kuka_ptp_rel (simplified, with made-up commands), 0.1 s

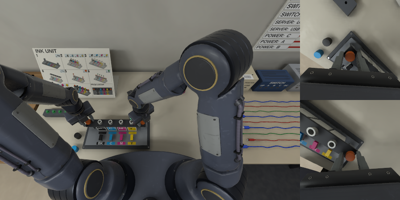R joints -49 46 -9 113 -15 35 15, 327 38 901, 0 0 -100, 64 -77 0, 35. L joints -7 21 -31 127 -17 28 31, 328 313 899, 0 0 -100, 62 -78 0, 35. Torso joints 542. Base. Head 0 57. Camera 42 1 1545, 54 0 -84, 0 -100 0

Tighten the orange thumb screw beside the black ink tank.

R: PTP_REL {A1 2.25, A2 -0.16, A3 2.86, A4 0.04, A5 -3.33, A6 0.72, A7 -8.52}
L: PTP_REL {A1 -2.27, A2 0.60, A3 -2.83, A4 0.07, A5 2.77, A6 -0.28, A7 8.73}
